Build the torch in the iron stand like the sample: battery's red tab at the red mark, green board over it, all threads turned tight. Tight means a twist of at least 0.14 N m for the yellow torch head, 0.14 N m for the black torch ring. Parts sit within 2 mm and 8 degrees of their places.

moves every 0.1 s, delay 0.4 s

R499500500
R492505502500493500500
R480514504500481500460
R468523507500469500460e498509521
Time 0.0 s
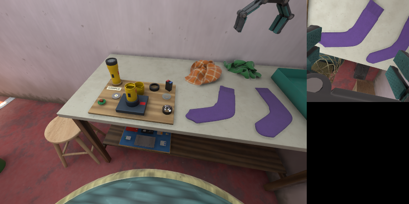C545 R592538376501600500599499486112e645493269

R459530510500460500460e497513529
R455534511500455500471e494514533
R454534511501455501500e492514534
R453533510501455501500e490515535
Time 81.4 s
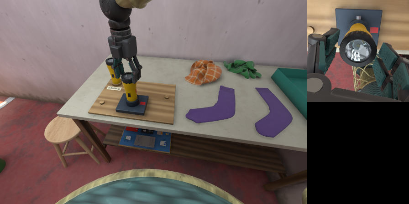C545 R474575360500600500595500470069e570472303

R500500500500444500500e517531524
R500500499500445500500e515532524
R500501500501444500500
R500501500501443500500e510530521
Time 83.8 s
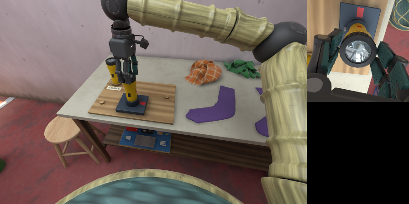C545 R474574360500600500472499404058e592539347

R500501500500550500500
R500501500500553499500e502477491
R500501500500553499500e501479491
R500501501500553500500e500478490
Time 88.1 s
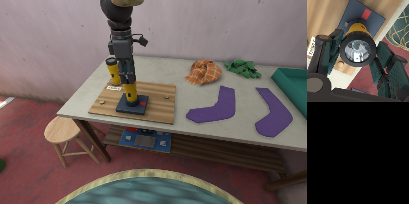C545 R475575360500600499505499400057e549460284

R500501500
hold
hold
hold
hold
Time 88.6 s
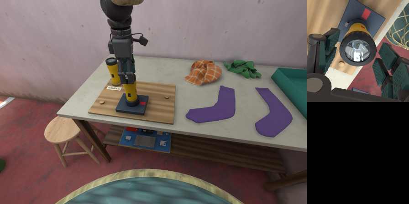C545 R475574360500600499504499400069e549460284

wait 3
R500488499
R500473499
R500461499e508494487
R500457500e509494487
R500463501e507495489
R499473500e504497493
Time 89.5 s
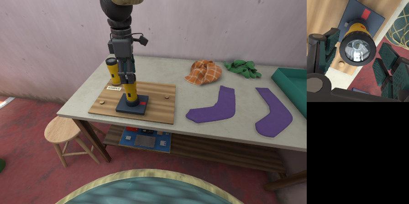C545 R475573360500600499504499400069e549460283

R499486500e502498497
Re501499499
R500500500
hold
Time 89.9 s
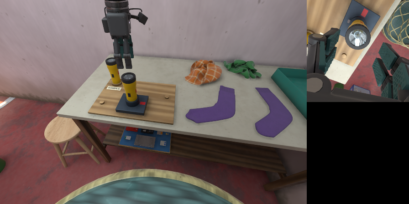C545 R475556360500600500503500400069e552457277

hold
hold
hold
hold
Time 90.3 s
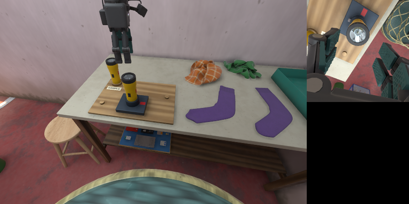C545 R475552360500600499504499400069e552457277

hold
hold
hold
hold
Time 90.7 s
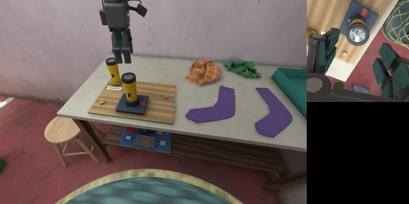C545 R475552360500600499504499400069e552457277

hold
hold
hold
hold
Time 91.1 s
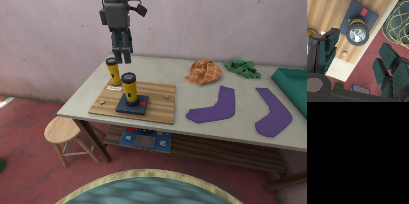C545 R475552360500600499504499400069e552457277

done
